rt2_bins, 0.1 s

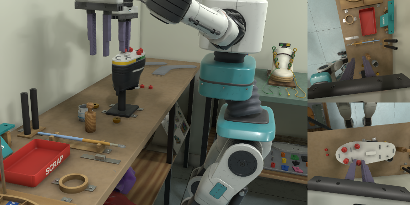R 463 -28 239, 0 0 -100, 24 97 0, 19. L 396 363 296, 0 0 -100, 100 0 0, 30. Base. Camera -19 1282 485, 24 -91 -32, -96 -27 4

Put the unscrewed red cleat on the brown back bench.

0 128 128 128 128 127 172 255 128 128 128 128 128 128 195 128 128 128
